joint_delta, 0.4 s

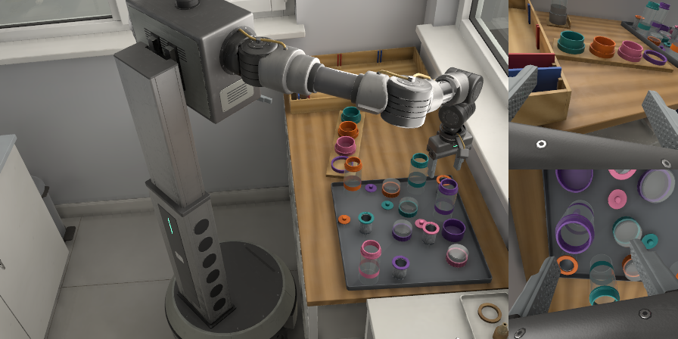R joints 88 77 -106 83 -72 2 31, 406 -632 210, 0 1 -100, -91 42 1, 73. L joints 4 31 -26 90 -41 17 16, 447 123 113, 38 -91 -17, -92 -39 0, 110. Torso joints 912. Base. Camera -691 -1180 1305, 45 59 -68, 74 -67 -9

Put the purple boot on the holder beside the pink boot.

R391479489317605566530500 L500500500499500500500500 B500500500
